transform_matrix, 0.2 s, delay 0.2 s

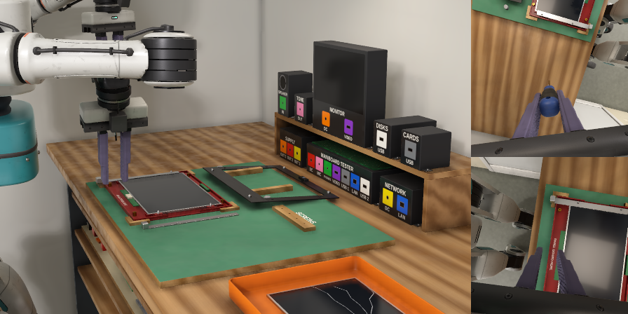R 289 8 70, -2 24 -97, 100 9 1, 30. L 339 357 223, 0 0 -100, -88 -47 0, 31. Base. Camera 112 -1463 489, 28 93 -25, 96 -29 -2
right matrix: -0.093 0.996 -0.015 0.289 0.967 0.094 0.236 0.008 0.236 0.007 -0.972 0.070; gripper: 0.030
left matrix: 0.474 -0.880 -0.003 0.339 -0.880 -0.474 -0.002 0.357 0.000 0.004 -1.000 0.223; gripper: 0.031
base: 0.000 0.000 0.000

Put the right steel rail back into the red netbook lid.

right matrix: -0.094 0.996 -0.008 0.306 0.990 0.095 0.105 -0.091 0.105 0.002 -0.994 0.072
left matrix: 0.475 -0.880 -0.003 0.340 -0.880 -0.475 -0.001 0.357 -0.001 0.003 -1.000 0.224; gripper: 0.000
